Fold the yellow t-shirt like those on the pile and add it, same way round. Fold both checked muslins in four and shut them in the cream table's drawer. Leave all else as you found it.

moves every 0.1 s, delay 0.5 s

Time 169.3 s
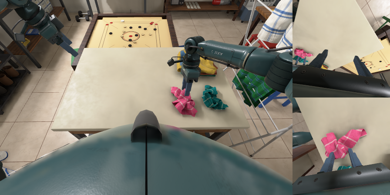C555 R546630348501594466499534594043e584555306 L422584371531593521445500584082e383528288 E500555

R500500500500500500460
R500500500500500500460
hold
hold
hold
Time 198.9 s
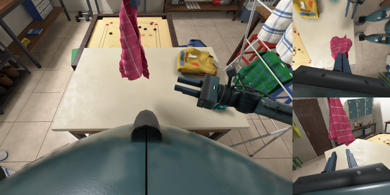C555 R523589328410506543543500590029e624565257 L491535345500600500464500407002e432496303 E500555

R484499505501508500500 L500500506
R490500504500506500500e479522492 L500500504
R495500502
hold
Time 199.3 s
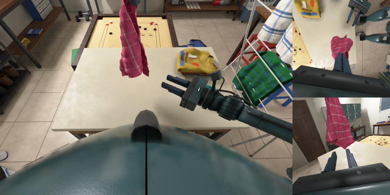C555 R512589331418505557557500582029e615582254 L491535349500600500464500407002e434497304 E500555

hold
hold
hold
hold
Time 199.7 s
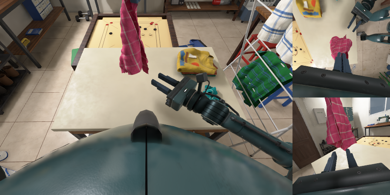C555 R506589333425504566566500575029e606592251 L491535351500600500463500407002e435497304 E500555

hold
hold
hold
hold
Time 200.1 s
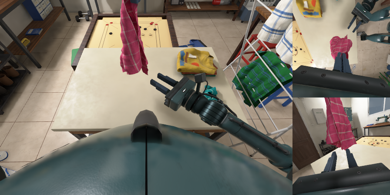C555 R506589333425504566566500575029e606592251 L491535351500600500464500407002e435497304 E500555

hold
hold
hold
hold
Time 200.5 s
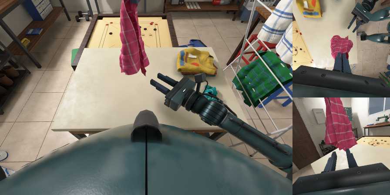C555 R506589333425504566566500575029e606592251 L491535351500600500464500407002e435497304 E500555

hold
hold
hold
hold
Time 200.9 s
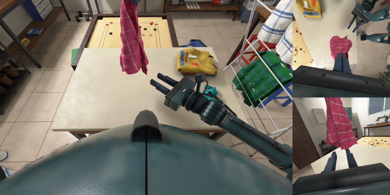C555 R506589333425504566566500575029e606592251 L491535351500600500464500407002e435497304 E500555

hold
hold
hold
hold
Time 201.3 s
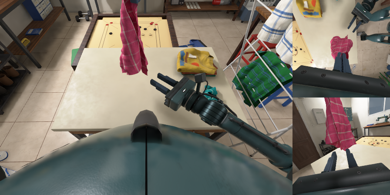C555 R506589333425504566566500575029e606592251 L491535351500600500464500407002e435497304 E500555

hold
hold
hold
hold
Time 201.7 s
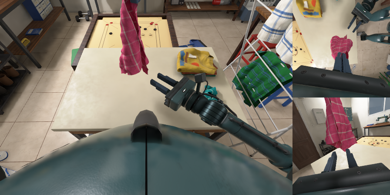C555 R506589333425504566566500575029e606592251 L491535351500600500464500407002e435497304 E500555

hold
hold
hold
hold
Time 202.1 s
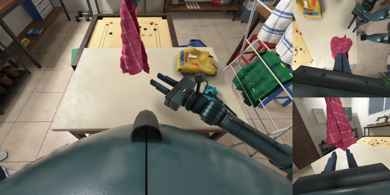C555 R506589333425504566566500575029e606592251 L491535351500600500464500407002e435497304 E500555

hold
hold
hold
R498500502
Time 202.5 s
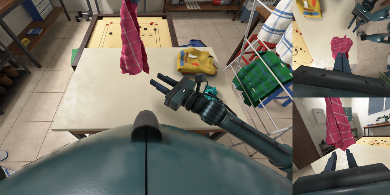C555 R506589333425504566566500575029e606592251 L491535351500600500464500407002e435497304 E500555

R495499505
R492499508
R490499510
R489499511
R489499511
R489499510
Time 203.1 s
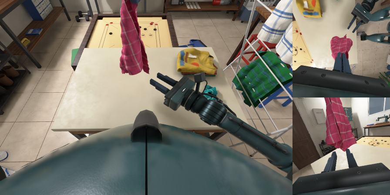C555 R505589334425504566566500575029e605593252 L491535351500600500464500407002e435497304 E500555

R490499510
R492499508
R495500505
R498499502
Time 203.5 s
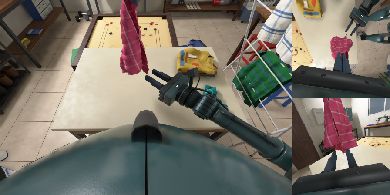C555 R500589339425504566566500575029e601594258 L491535351500600500464500407002e435497304 E500555

hold
R500500500
hold
R500500500500500500470
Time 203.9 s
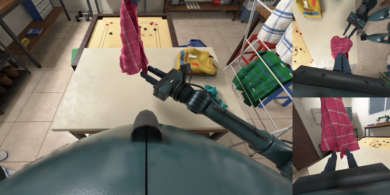C555 R497588343425504566566500575029e598595262 L491535351500600500464500407002e435497304 E500555

hold
hold
hold
hold
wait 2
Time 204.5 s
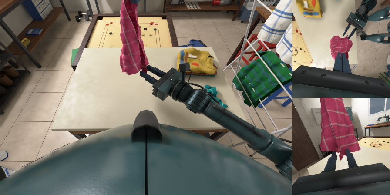C555 R497588343425504566566500575021e598595262 L491535351500600500464500407002e435497304 E500555

hold
hold
hold
hold
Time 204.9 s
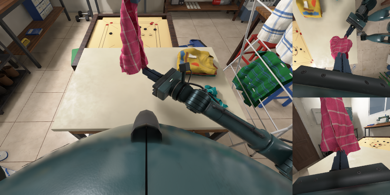C555 R497588343425504566566500575001e598595262 L491535351500600500464500407002e435497304 E500555

hold
hold
hold
R501500499500497500500 L498501499500499499500
